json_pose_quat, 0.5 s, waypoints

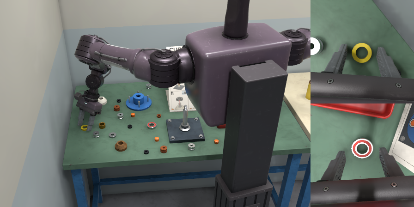R 311 -316 43, 0 0 -100, 100 5 0, 58. L 458 471 16, -23 36 -91, 84 54 0, 50. Base. Camera -929 546 1047, 79 -23 -56, -29 -96 -2
{"right": {"position": [0.311, -0.316, 0.043], "rotation": [0.000, 0.690, 0.724, -0.001], "gripper": 0.058}, "left": {"position": [0.458, 0.471, 0.016], "rotation": [0.190, -0.466, -0.858, -0.104], "gripper": 0.050}, "base": [0.000, 0.000, 0.000]}

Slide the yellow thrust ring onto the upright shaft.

{"left": {"position": [0.458, 0.470, 0.014], "rotation": [0.189, -0.466, -0.858, -0.104], "gripper": 0.032}}
